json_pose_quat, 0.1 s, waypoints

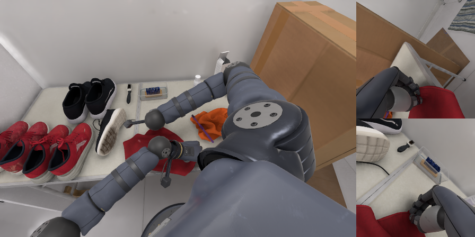R 455 -313 15, 1 -5 -100, 77 -64 4, 0, tips 15 43 123, 21 55 125, 4 54 125, -12 53 122, -28 55 109. L 217 -294 17, 14 -29 -95, 78 62 -7, 0, tips 14 -41 125, 21 -57 126, 4 -51 125, -12 -53 122, -28 -55 109. Camera 97 -56 630, 39 -46 -79, -76 -65 0
{"right": {"position": [0.455, -0.313, 0.015], "rotation": [0.026, 0.906, 0.422, -0.006], "gripper": 0.000, "thumb": [0.015, 0.043, 0.123], "index": [0.021, 0.055, 0.125], "middle": [0.004, 0.054, 0.125], "ring": [-0.012, 0.053, 0.122], "little": [-0.028, 0.055, 0.109]}, "left": {"position": [0.217, -0.294, 0.017], "rotation": [0.129, 0.423, 0.891, -0.102], "gripper": 0.000, "thumb": [0.014, -0.041, 0.125], "index": [0.021, -0.057, 0.126], "middle": [0.004, -0.051, 0.125], "ring": [-0.012, -0.053, 0.122], "little": [-0.028, -0.055, 0.109]}}

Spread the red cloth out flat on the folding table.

{"right": {"position": [0.456, -0.313, 0.013], "rotation": [0.025, 0.904, 0.427, -0.008], "thumb": [0.015, 0.044, 0.125], "index": [0.021, 0.053, 0.126], "middle": [0.004, 0.050, 0.125], "ring": [-0.012, 0.048, 0.122], "little": [-0.028, 0.050, 0.109]}, "left": {"position": [0.219, -0.293, 0.013], "rotation": [0.129, 0.419, 0.893, -0.096], "thumb": [0.015, -0.046, 0.124], "index": [0.021, -0.052, 0.125], "middle": [0.004, -0.048, 0.125], "ring": [-0.012, -0.048, 0.122], "little": [-0.028, -0.049, 0.109]}}
